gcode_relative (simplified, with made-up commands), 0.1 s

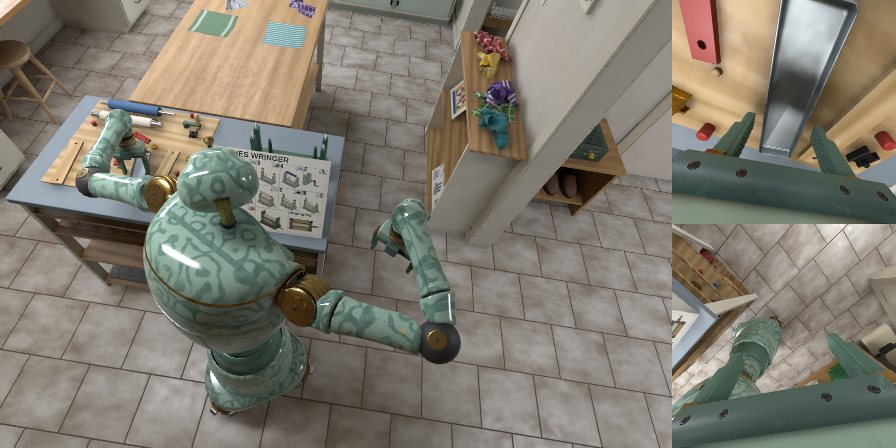R 341 -330 278, 0 0 -100, 0 -100 0, 110. L 158 678 37, -19 -18 -96, 67 -75 1, 74. Base. Camera -206 -438 1219, 48 27 -84, 60 -80 9

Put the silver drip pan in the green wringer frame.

T2 G91 G1 X-0.2 Y-0.1 Z-3.3
